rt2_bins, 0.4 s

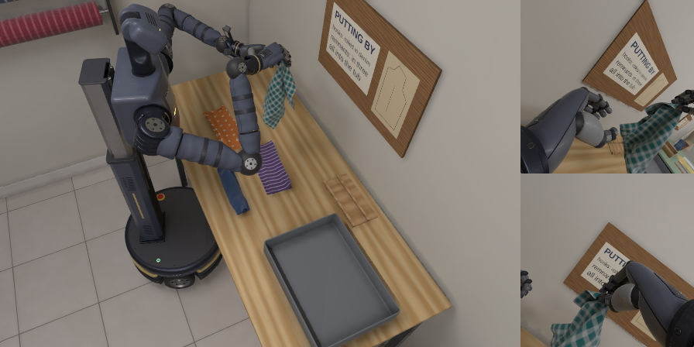R 536 43 476, 59 35 -73, 63 37 68, 0, tips 16 39 125, 21 51 126, 4 48 126, -13 47 122, -27 49 109. L 499 199 349, 35 -93 -14, -93 -33 -14, 29, tips 15 -25 124, 21 -69 125, 4 -69 125, -13 -70 122, -28 -72 109. Base. Camera 301 -1175 1414, 8 60 -79, 99 -12 1

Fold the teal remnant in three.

0 128 128 128 128 128 128 255 128 128 128 128 128 128 128 128 128 128 128 128 128 128 128 136 116 146 129 123 131 178 128 128 128 128 128 128 128 128 128 128 128 128 128 128 128 128 128 128
